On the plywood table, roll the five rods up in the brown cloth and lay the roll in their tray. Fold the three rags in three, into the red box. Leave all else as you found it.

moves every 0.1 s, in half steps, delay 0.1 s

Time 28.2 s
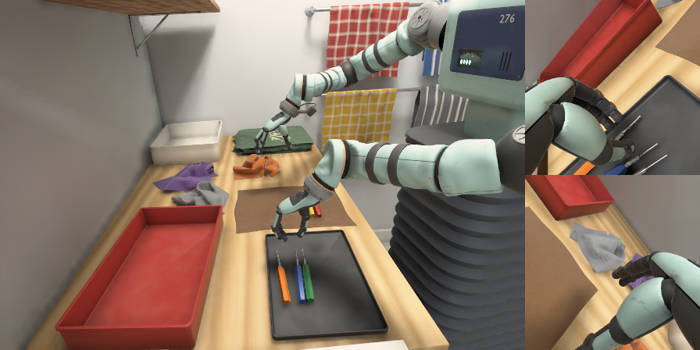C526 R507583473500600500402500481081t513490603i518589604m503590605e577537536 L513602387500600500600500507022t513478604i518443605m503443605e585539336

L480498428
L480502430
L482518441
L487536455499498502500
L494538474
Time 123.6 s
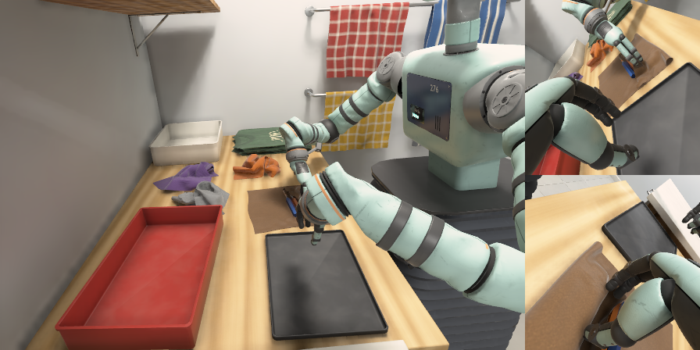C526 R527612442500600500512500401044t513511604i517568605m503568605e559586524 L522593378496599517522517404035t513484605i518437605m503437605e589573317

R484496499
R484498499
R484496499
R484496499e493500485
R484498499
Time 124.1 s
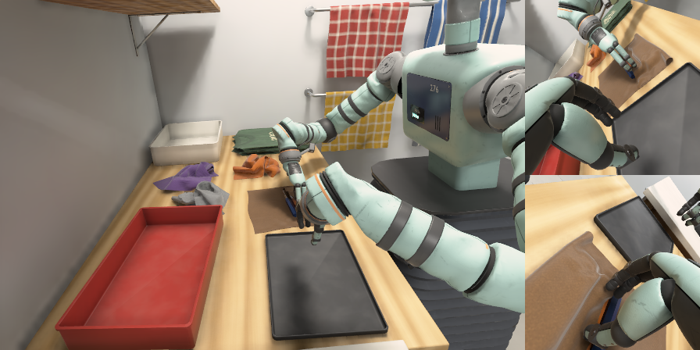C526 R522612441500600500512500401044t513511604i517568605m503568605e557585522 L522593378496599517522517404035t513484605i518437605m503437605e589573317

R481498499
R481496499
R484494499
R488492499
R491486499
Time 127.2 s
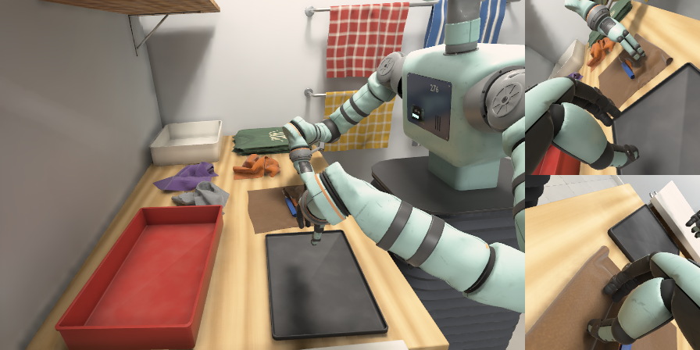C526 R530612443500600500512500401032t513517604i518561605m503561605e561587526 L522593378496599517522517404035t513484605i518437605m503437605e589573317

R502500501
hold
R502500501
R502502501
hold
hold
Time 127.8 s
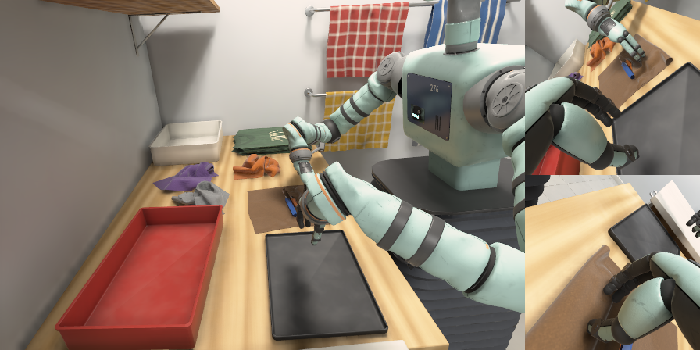C526 R530612443500600500512500401032t513517604i518561605m503561605e561587526 L522593378496599517522517404035t513484605i518437605m503437605e589573317

R502500501
hold
hold
Rt500501500i500499500m500499500
Rt500505500i500495500m500496500
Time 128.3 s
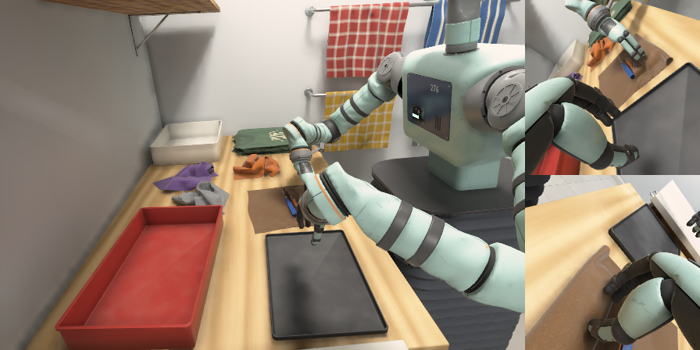C526 R530612443500600500512500401032t513517604i518561605m503561605e561587526 L522593378496599517522517404035t513484605i518437605m503437605e589573317

hold
Ri500495500m500496500
Rt500504500i500495500m500496500
R502502501i500495500m500496500
Rt500504500i500495500m500496500
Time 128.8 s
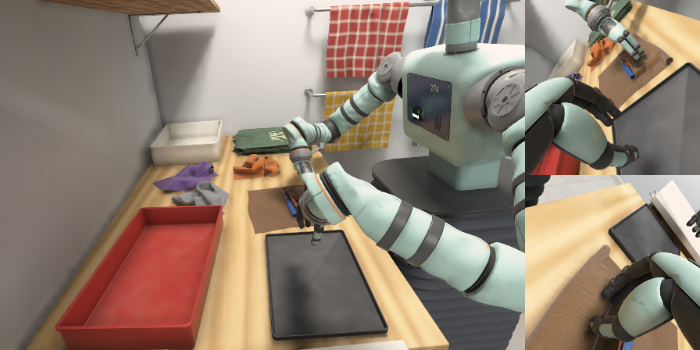C526 R530612443500600500512500401022t513521604i517555605m503556605e561587526 L522593378496599517522517404035t513484605i518437605m503437605e589573317

R502500501t500504500i500495500m500496500
Rt500504500i500495500m500496500
Rt500504500i500495500m500496500
Rt500504500i500495500m500496500
Rt500505500i500494500m500496500
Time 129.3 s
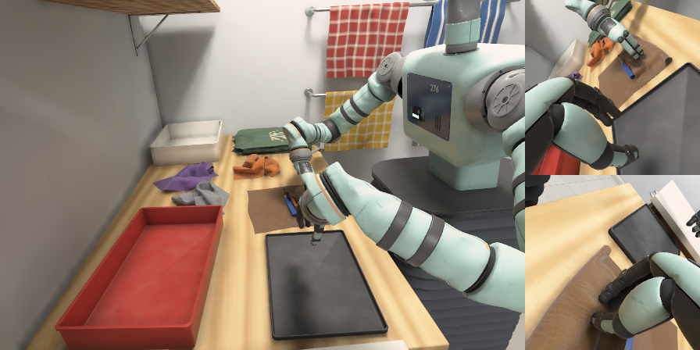C526 R530612443500600500512500401011t513525604i517548605m503550605e561587526 L522593378496599517522517404035t513484605i518437605m503437605e589573317

Rt499505500i500494499m500496500
R502502501t499505500i500494498m500496500
Rt500505500i500495499m500496501
Rt500506500m500496501
R502500501t500506499m500496500
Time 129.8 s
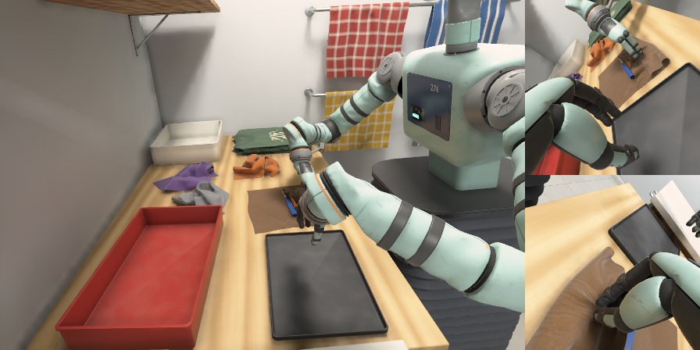C526 R531612443500600500512500401000t513530605i518541605m503543605e561587526 L522593378496599517522517404035t513484605i518437605m503437605e589573317

Rt500504499i500499500m500499500 L501498503
R502502501t501511497i499494498m500498499
Rt501517494i498490496m501496498
Rt502520492i498488494m501495497
Ri499488494
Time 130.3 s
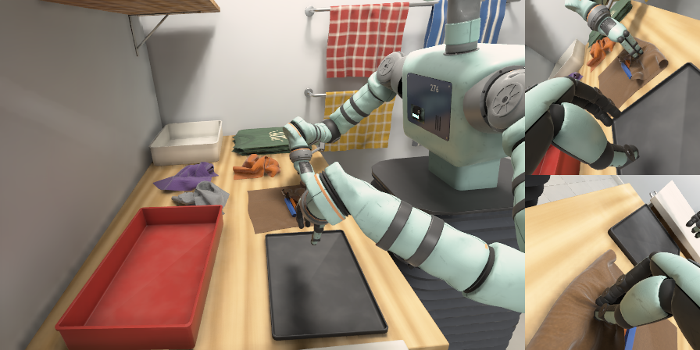C526 R531612443500600500512500401000t513532605i518542605m503541605e561587526 L522593379496599517522517404035t513484605i518437605m503437605e588573318

hold
hold
Ri502487495
hold
hold
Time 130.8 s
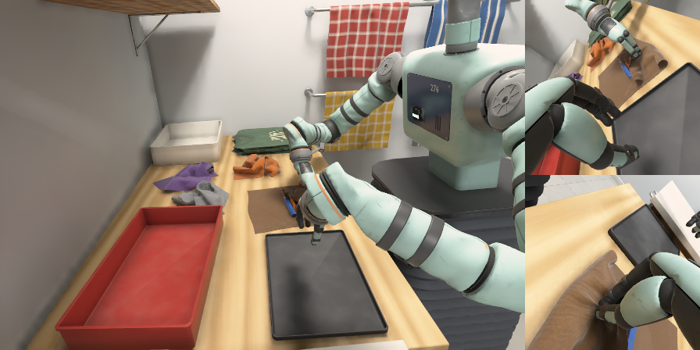C526 R531612443500600500512500401000t512533605i514543605m504541605e561587526 L522593379496599517522517404035t513484605i518437605m503437605e588573318

hold
Rm500495498
hold
hold
R501502503
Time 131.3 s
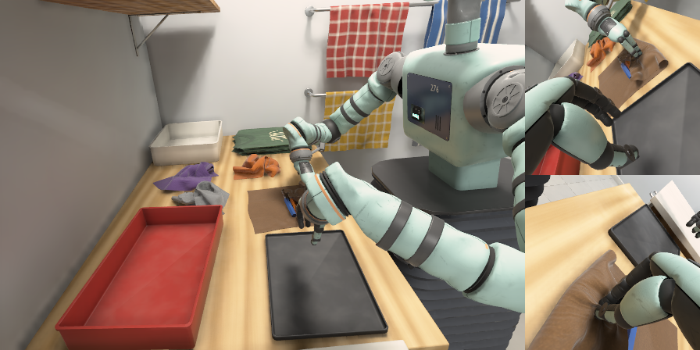C526 R531612443500600500512500401000t513533605i514543606m504540605e561587526 L522593379496599517522517404035t513484605i518437605m503437605e588573318

hold
hold
R502502501
R502498501
R501496503
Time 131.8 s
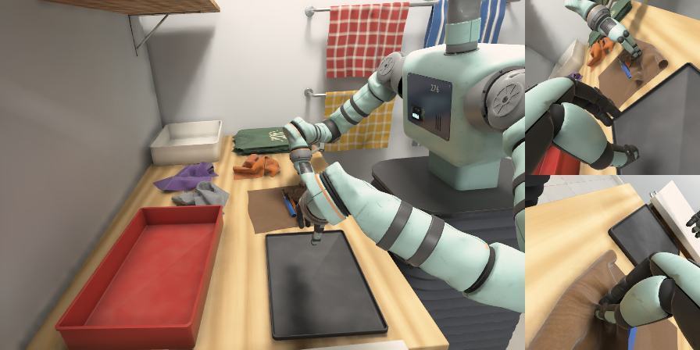C526 R531612443500600500512500401000t513533605i514543606m504540605e561587526 L522593379496599517522517404035t513484605i518437605m503437605e588573318

R499494502
R499488502
R497486501t501517494i502488495
R497486501t501512496i503491497m499497499
R494486501t501510497i503492497m499498499
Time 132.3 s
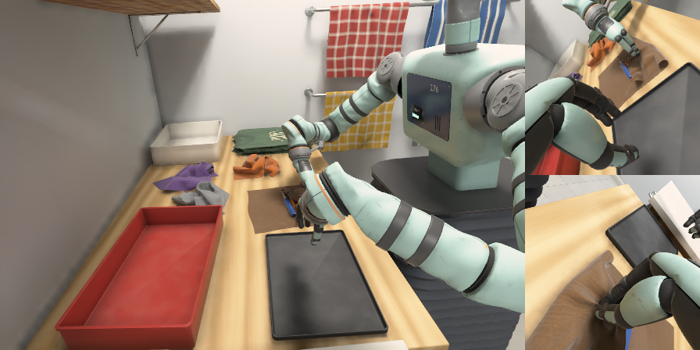C526 R530610443500600500512500401000t513533605i514543606m504540605e560586526 L522593379496599517522517404035t513484605i518437605m503437605e588573317

R493486500
R493488500
R493488500
R493490500
R494492501
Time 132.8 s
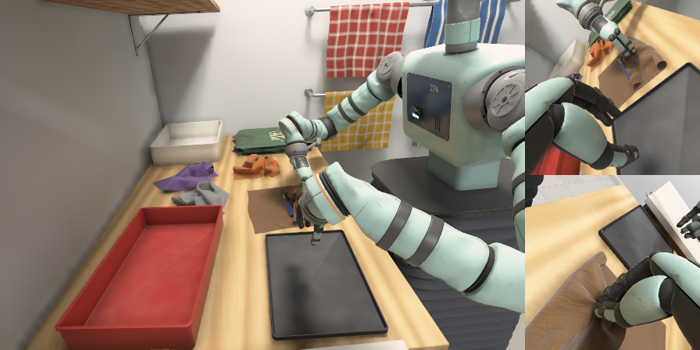C526 R527608443500600500512500401000t515534605i518544606m503539604e557583526 L522593379496599517522517404035t513484605i518437605m503437605e588573317

R497494501
hold
hold
hold
hold
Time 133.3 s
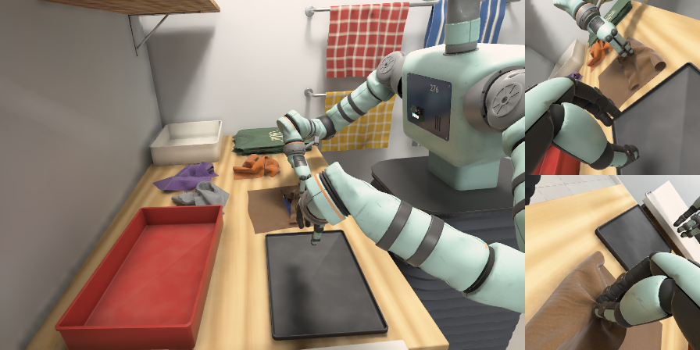C526 R526607443500600500512500401000t515534605i518544606m503539604e557583525 L522593379496599517522517404035t513484605i518437605m503437605e589573318

hold
R503498499
hold
hold
hold
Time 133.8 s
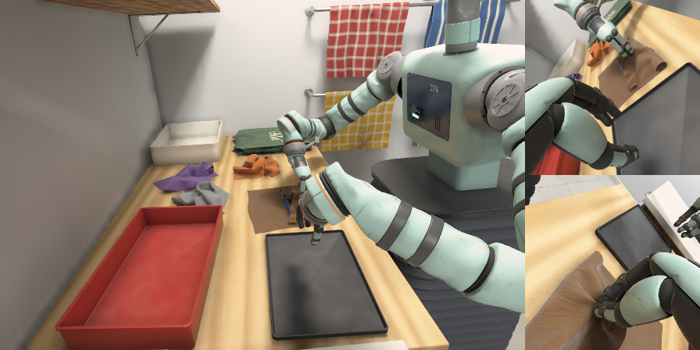C526 R526607442500600500512500401000t515534605i518544606m503539604e557583525 L522593379496599517522517404035t513484605i518437605m503437605e589573318

hold
hold
hold
hold
hold
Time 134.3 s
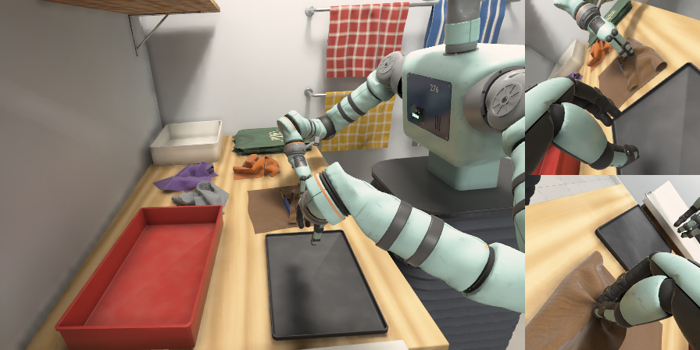C526 R527607442500600500512500401000t515534605i518544606m503539604e557583525 L522593379496599517522517404035t513484605i518437605m503437605e589573318

hold
hold
hold
hold
hold
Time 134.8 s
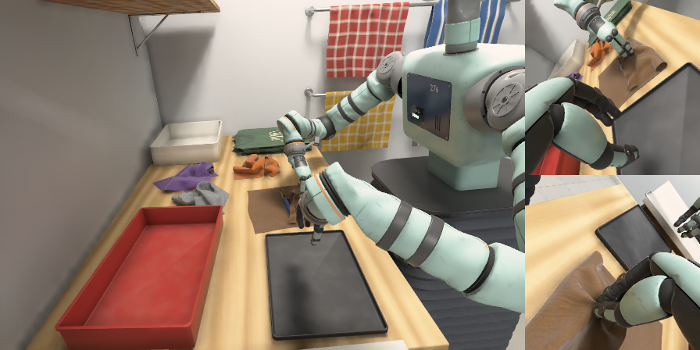C526 R527607442500600500512500401000t515534605i518544606m503539604e557583525 L522593379496599517522517404035t513484605i518437605m503437605e589573318

hold
hold
hold
hold
hold
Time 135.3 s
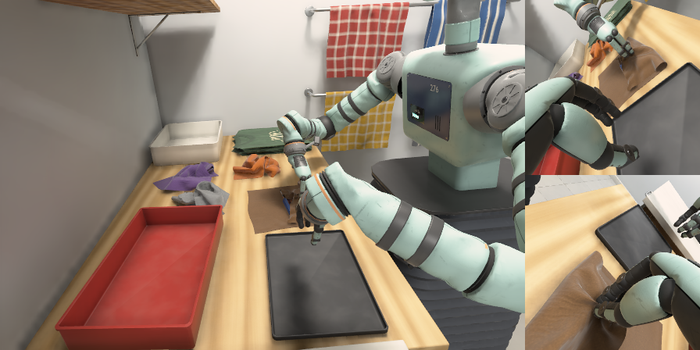C526 R527607442500600500512500401000t515534605i518544606m503539604e557583525 L522593379496599517522517404035t513484605i518437605m503437605e589573318

hold
R499496502
R494496501
R490496500
R488494499
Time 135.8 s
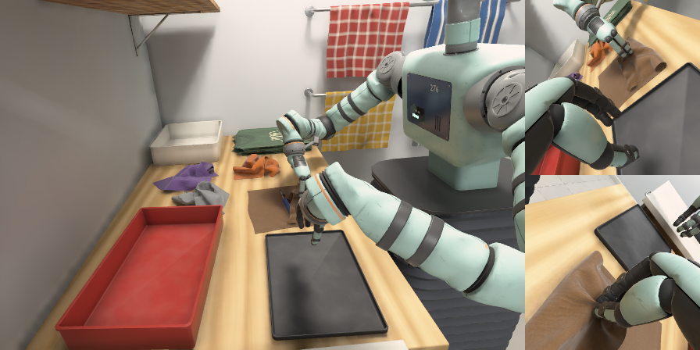C526 R526607442500600500512500401000t515534605i518544606m503539604e556583525 L522593379496599517522517404035t513484605i518437605m503437605e589573318

R488496499
R488500499
R491504499
R493508500
R496510502
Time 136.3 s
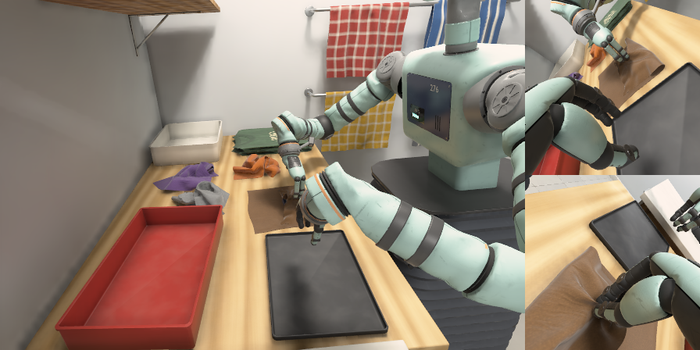C526 R522607442500600500512500401000t515534605i518544606m503539604e555582523 L522593379496599517522517404035t513484605i518437605m503437605e589573318

R499510502
R502508501
R502504501
hold
R502498501
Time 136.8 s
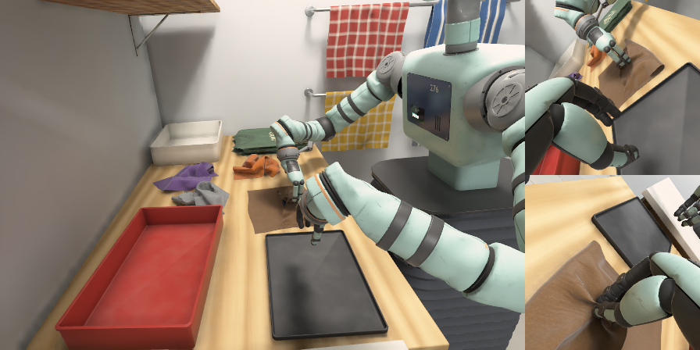C526 R521610442500600500512500401000t515534605i518544606m503539604e556583523 L522593379496599517522517404035t513484605i518437605m503437605e589573318

hold
hold
R502500501i499492497
R502502501t498503498i500498499m500505501
R502502501t498492500i500510501m500515502
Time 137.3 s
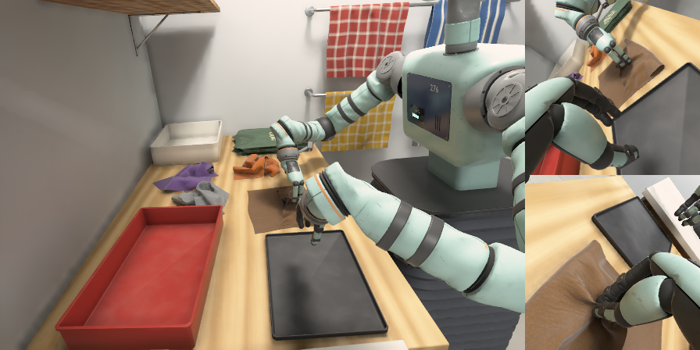C526 R521611442500600500512500401000t515534605i518544606m503539604e556583523 L522593379496599517522517404035t513484605i518437605m503437605e589573318

R502502501t498484500i500512500m500518501
Rt499484500i499516500m501513500
Ri500511499m500510500
Rm500506500
hold
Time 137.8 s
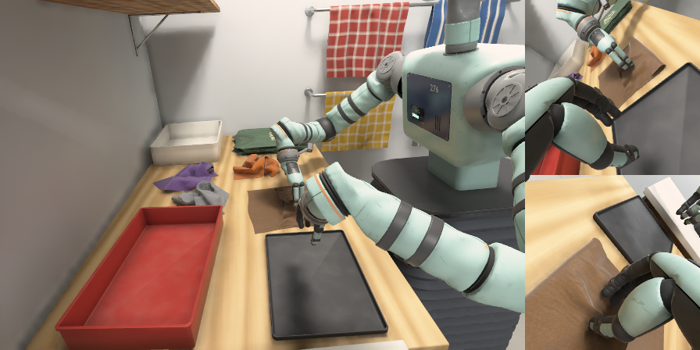C526 R521612442500600500512500401027t512519605i518559606m504558605e556584523 L522593379496599517522517404035t513484605i518437605m503437605e589573318

Ri500501500
hold
hold
hold
hold
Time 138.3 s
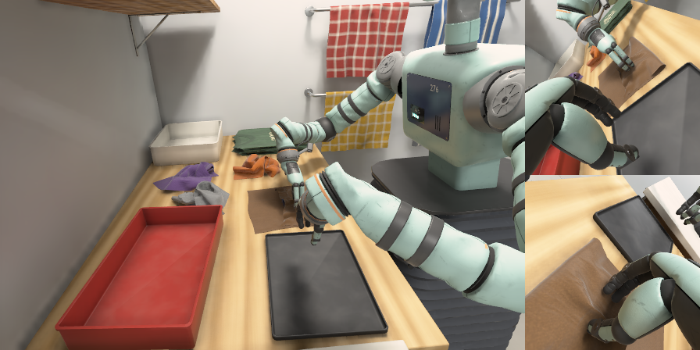C526 R521612442500600500512500401032t512517604i518561605m503561605e556584523 L522593379496599517522517404035t513484605i518437605m503437605e589573318

hold
hold
R502484501 L495496511t500499500
R502470501e491492499 L487496523t500495499i500503500m500502500
R497464505 L479498534t500499500i500501500m500501500
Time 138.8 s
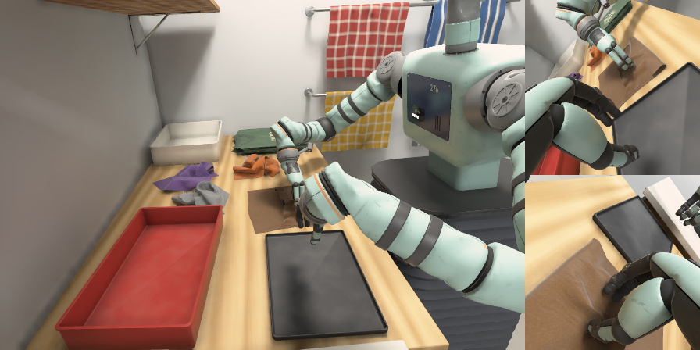C526 R521610442500600500512500401032t512517604i518561605m503562605e556583523 L521593379496599517522517404035t513484605i518437605m503437605e588573318

R489462509 L473500542499502502500t500497500i500502500m500502500
R480470515 L471500546497502501500t500502500i500500501m501500500
R474482521 L473502547496502499500m501500500
R467488526 L474504548493504500500m500499500
R462492527 L474504548493504500500i500500499
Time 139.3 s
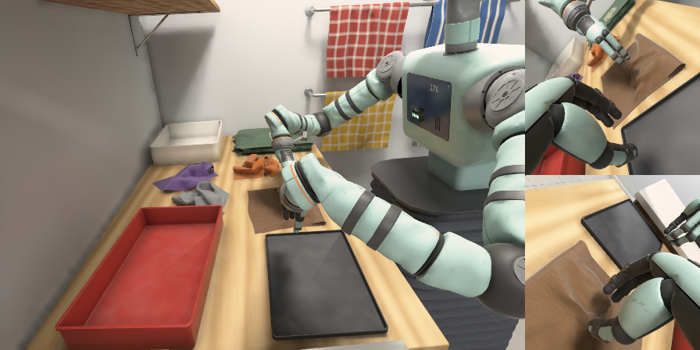C526 R517603445500600500512500401032t512517604i518561605m503562605e552579524 L513594390497599515521515403032t513483604i518438606m504438605e577574325

R463494525 L474504548494504501500
R463494525 L474504548494502501500
R463494525 L474504548494502501500
R462494527 L474504548494504501500e461502549
R463494528 L475506546494504501500
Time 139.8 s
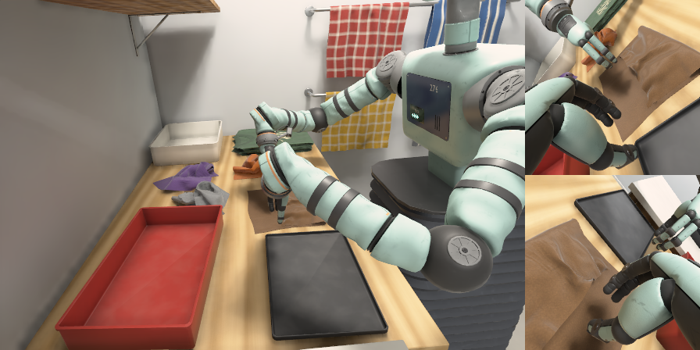C526 R506602452500600500512500401032t512517604i518561605m503562605e549575525 L505596404498600509517509402033t513484604i518438605m503437605e564574336

R465494527 L475506546496504499500
R463494525 L475504546494502498500
R464494524 L474504545493502500500
R464496524 L474508545494504501500
R467504523 L478514543494504501500
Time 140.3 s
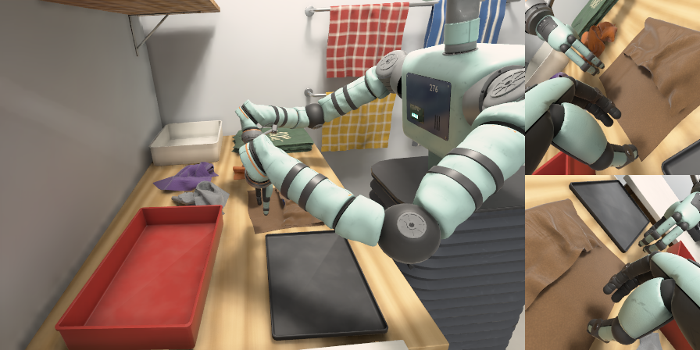C526 R495601459500600500512500401032t512517604i518561605m503562605e546571524 L497599416500600503514503401033t513484604i518438605m503437605e554572349

R476518517 L484526530
R486532510 L492536519499500502500
R495532504 L497534508
R500522500e505516486 L502524501
R503510499 L504510498
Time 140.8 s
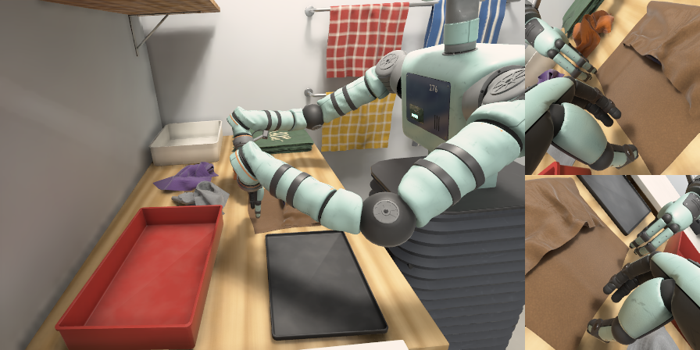C526 R488607463500600500512500401032t512517604i518561605m503562605e545571522 L493607424501600500512500401033t513484604i518438605m503437605e551573358

hold
hold
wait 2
L501496498
R502496497 L502496497
hold
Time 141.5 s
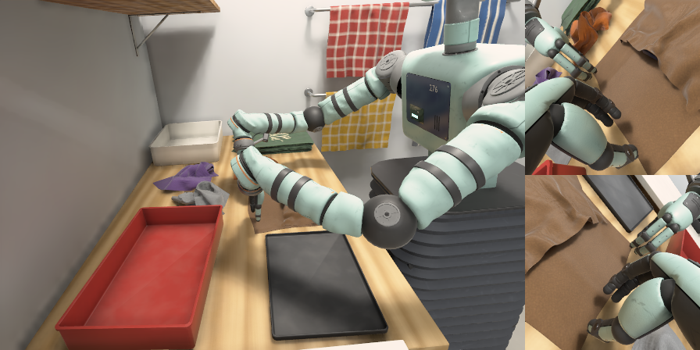C526 R488609463500600500512500401032t512517604i518561605m503562605e546573521 L493609424500600500512500401033t513484604i518438605m503437605e552574358

hold
hold
R503500499 L501502498
R504506501 L501506498
R504510501 L503510499
R504512501 L503514499
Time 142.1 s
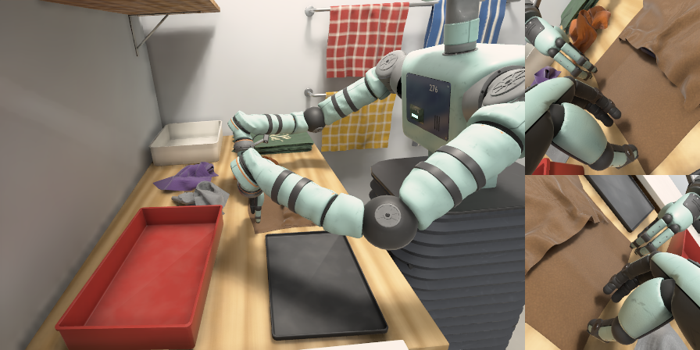C526 R489610463500600500512500401032t512517604i518561605m503562605e546573521 L493610423500600500512500401033t513484604i518438605m503437605e552574358

R504514501 L501516498
R504514501 L501516498
R503510499 L503512499
R503506499 L503506499
hold
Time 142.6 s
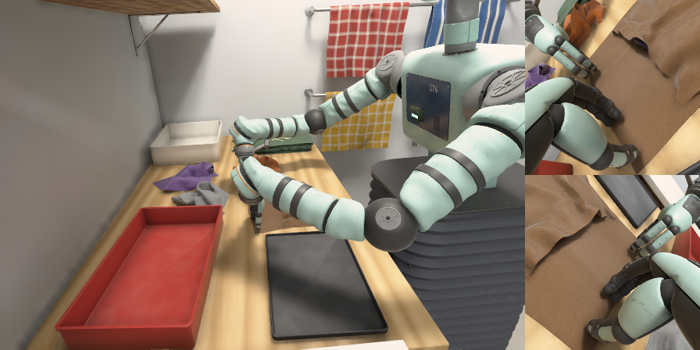C526 R489615463500600500512500401032t512517604i518561605m503562605e547575520 L493615423500600500512500401033t513484604i518438605m503437605e553576359

hold
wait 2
R503498499 L503498499
R503500499 L503502499
R503502499 L502502501
R503502499 L501502498
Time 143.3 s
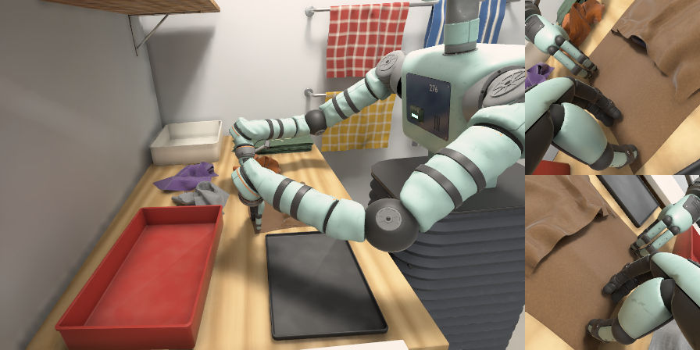C526 R489616463500600500512500401032t512517604i518561605m503562605e548576520 L493616423500600500512500401033t513484604i518438605m503437605e553577359

R503502499 L501502498
R503502499 L501504498
Li500499500
R500502500 L501502498t500496500i500501500m500501500
Lt500492499i500504500m500502500
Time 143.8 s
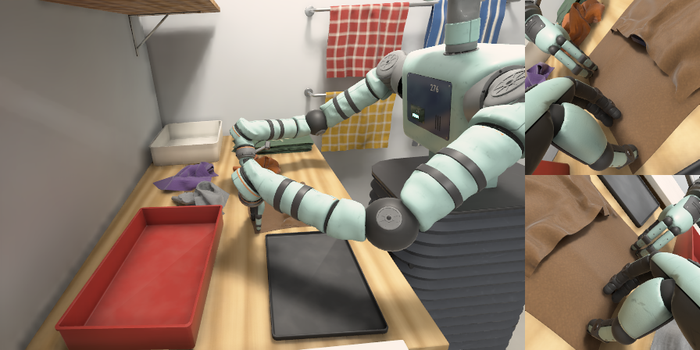C526 R489616463500600500512500401032t512517604i518561605m503561605e548576520 L493616423500600500512500401033t513484604i518438605m503438605e553577360

Lt501491499i500505500m500503500
Rm500501500
Lt500498500
Lt500501501i500502500m500502500
Rt500502500i500498500m500498500 L502502497t499500500i500503500m500502500
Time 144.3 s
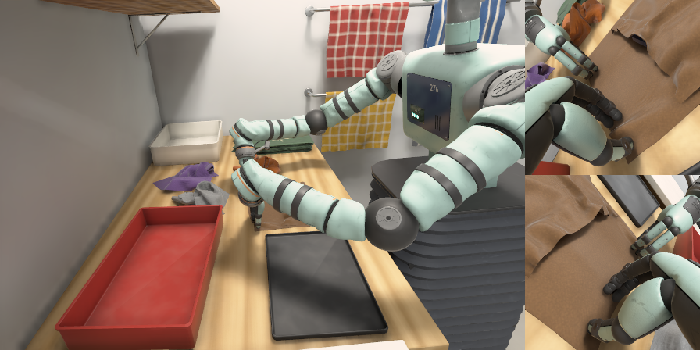C526 R489616463500600500512500401032t513517604i518561605m503562605e548576520 L493616424500600501512501401023t513476603i518441605m504440605e553577360

R502502497t500505500i500495500m500496500 L503502499t500491498i500508498m500505499
R502502494m500495500 L501502503t502482494i500515496m500508498
R502502494t500504500i500495500m500495500 L501502503t502479492i499517495m500509498
R502502494t500504500i500495500m500495500 L501502503t502484493i499513496m500508498
R502502494t500504500i500495500m500495500 L501500506m500507498
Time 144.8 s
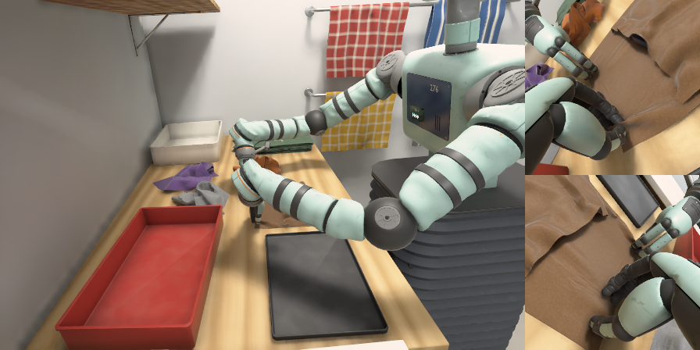C526 R489616462500600500512500401023t513521604i518557605m503557605e547576519 L493616424500600500512500401000t514462600i517452603m503448603e553577360

R502502494t500504500i500495500m500495500 L501500506t501488495i500510497m500505499
R503502495t500504500i500495500m500495500 L500502507m500504499
R503502495t500504500i500495500m500495500 L500502507t502487494i500511496m500505499
R502502494t500504500i500495500m500495500 L501504506t502486494i499511496
R502502494t500504500i500495500m500495500 L503504507t502485494i499511496m500505499
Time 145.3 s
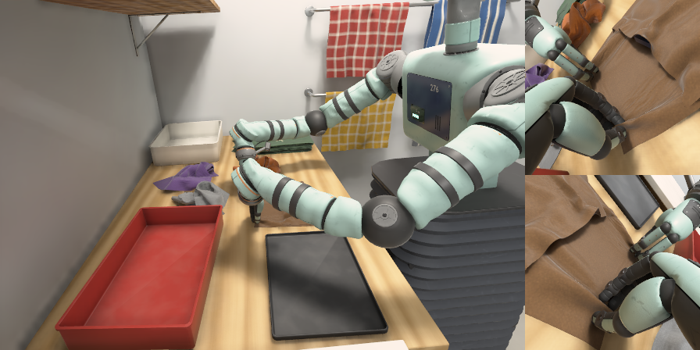C526 R490616460500600500512500401010t513526604i518549605m503549605e547576518 L492617426500600500512500401000t514463601i518454603m503453603e553576362

R502502494t500505500i500495500m500495500 L502504508t502484493i499511496
R502502494t500505500i500495500m500495500 L500504507i500512495m501505498
Rt500505500i500495499m500495500 Lt503483492i500513495m501505498
R501504498t500505500i500495499m500495500 L502504501
R501502498m500495500
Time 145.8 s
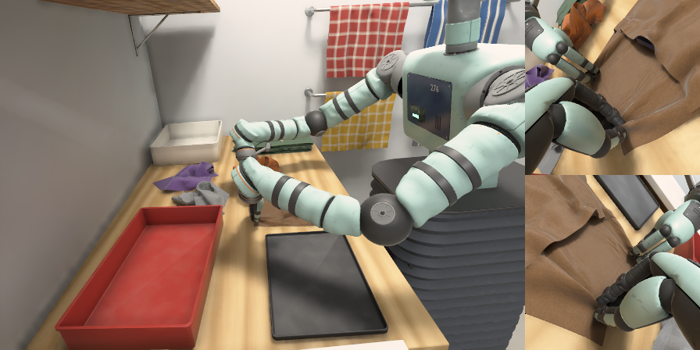C526 R490616459500600500512500401000t513530605i518542606m503542605e547576517 L492616428500600500512500401000t513463602i517455604m504454603e552576363

Rt501512496i499493497m500497498 L502504501t503481491i499513494m500506498
Rt502523491i497486494m501493496
R500502500t504531485i497481490m501490494
L501502498i501514494
hold
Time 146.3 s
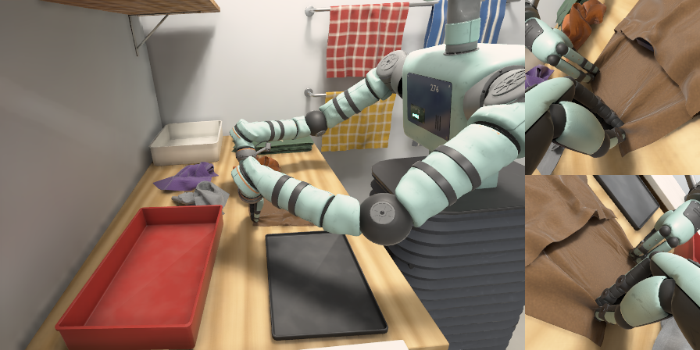C526 R490616459500600500512500401000t512532605i518540605m504541606e547576517 L492616428500600500512500401000t511463602i515454604m503455604e552576363

Lm501506497
Lt505480490
hold
R503500499 Lt505480490
R503496499 L504498498499500502500
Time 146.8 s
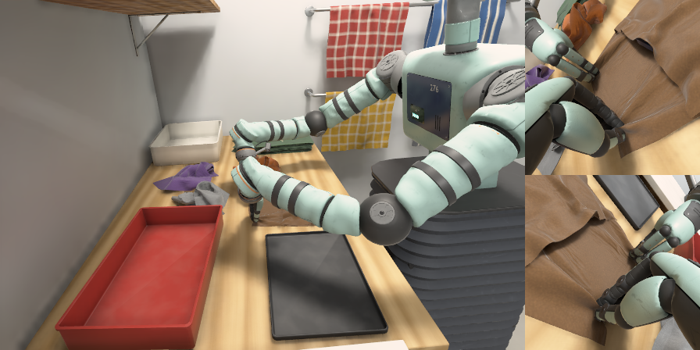C526 R490616459500600500512500401000t512532605i518540605m505541606e547576517 L492616428500600500512500401000t510463602i514454604m504455604e552576363

R504490501499500502500 L506490499
R507480500499500504500 L507482500499500504500
R509474501498502506500 L510474500498500506500i502515493
R510472502498502506500 L512470501498500506500
R512472501498500506500 L512472501498500506500
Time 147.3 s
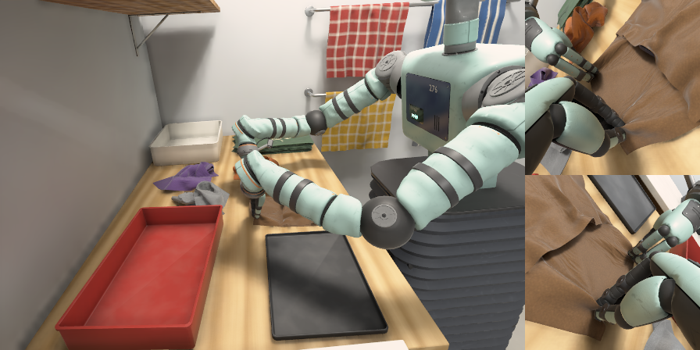C526 R491612459496600499511500401000t512532605i518540605m505541606e548576520 L493612428496600499512499401000t512463602i517455604m504455604e553576361

R512474501498500506500 L512474501500500507500t504480490
R513474499501500506500 L514474500501500506500
R514474500501500506500 L516474501499500504500
R516474501498500506500 L516474501498500506500
R518476503498500506500 L516476501500500507500
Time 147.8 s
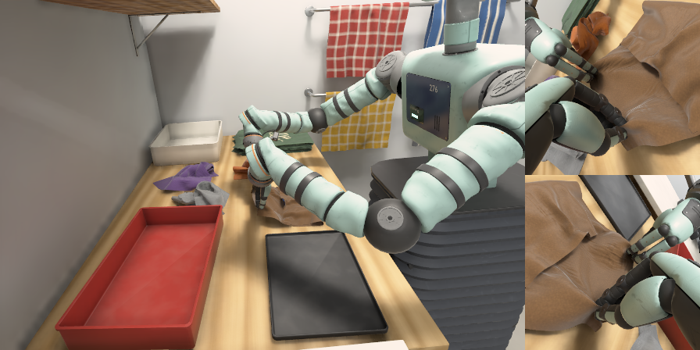C526 R494605459490599499511500401000t512532605i518540605m505541606e550575525 L497606428490599498512499401000t513463602i519455604m504455604e553575357

R518476503500500507500 L518476503500500507500
R519478501500500507500 L519476501500500507500
R520478502498498506500 L520478502500502507500
R520480502498498506500 L520480502500502507500
R523480502499500509500 L522480500500500507500
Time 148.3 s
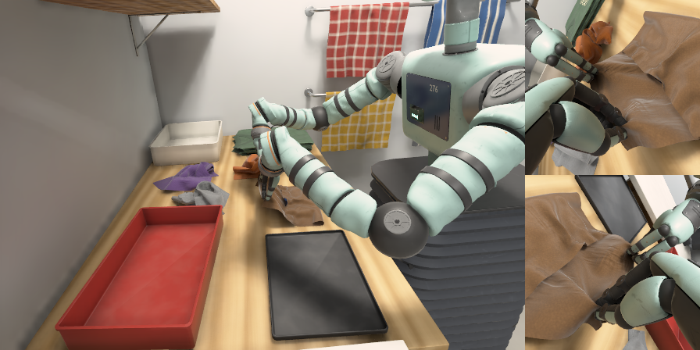C526 R498599460483599498512500401000t512532605i518540605m505541606e552575530 L501600429483598498512500401000t513463602i519455604m504455604e554575354

R523480502499500509500 L523482502500500507500
R523480502500500507500 L525482503497500508500
R523482502500500507500 L525482503497500508500
R524484504499500509500 L523482502500500507500
R525484503497500508500 L525484503500500507500
